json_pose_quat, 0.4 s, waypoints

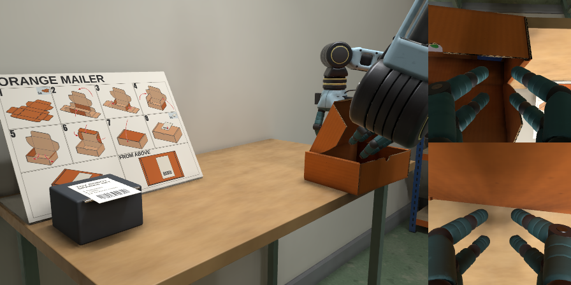R 474 -98 862, -1 0 -100, 0 100 0, 25, tips 18 -21 131, 19 21 131, -19 20 131, -19 -20 131. L 330 25 886, 71 0 -71, 0 100 0, 25, tips 19 21 131, 19 -20 131, -19 -21 131, -19 20 131. Base. Camera -28 841 1057, 70 -69 -19, -70 -71 -1
{"right": {"position": [0.474, -0.098, 0.862], "rotation": [0.003, 0.002, -1.000, -0.001], "gripper": 0.025, "thumb": [0.018, -0.021, 0.131], "index": [0.019, 0.021, 0.131], "middle": [-0.019, 0.020, 0.131], "ring": [-0.019, -0.020, 0.131]}, "left": {"position": [0.330, 0.025, 0.886], "rotation": [0.383, -0.001, 0.924, 0.000], "gripper": 0.025, "thumb": [0.019, 0.021, 0.131], "index": [0.019, -0.020, 0.131], "middle": [-0.019, -0.021, 0.131], "ring": [-0.019, 0.020, 0.131]}, "base": [0.000, 0.000, 0.000]}

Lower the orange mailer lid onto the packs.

{"right": {"position": [0.519, -0.109, 0.881], "rotation": [-0.004, 0.002, -1.000, -0.001], "gripper": 0.038, "thumb": [0.018, -0.027, 0.131], "index": [0.019, 0.026, 0.131], "middle": [-0.019, 0.027, 0.131], "ring": [-0.019, -0.027, 0.131]}, "left": {"position": [0.301, 0.026, 0.890], "gripper": 0.053, "thumb": [0.019, 0.035, 0.131], "index": [0.019, -0.034, 0.131], "middle": [-0.019, -0.034, 0.131], "ring": [-0.019, 0.034, 0.131]}}
